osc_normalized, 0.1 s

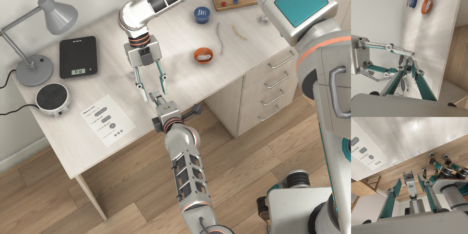R 599 -405 166, -14 40 -90, -94 -34 -1, 56. L 591 -390 152, 31 -85 -43, -14 40 -90, 15. Camera 469 386 1372, 5 -50 -87, -100 2 -6

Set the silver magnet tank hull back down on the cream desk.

[-0.002, 0.002, 0.000, 0.000, 0.000, 0.000, 0.78, 0.000, 0.000, 0.000, 0.000, 0.000, 0.000, 1.00]
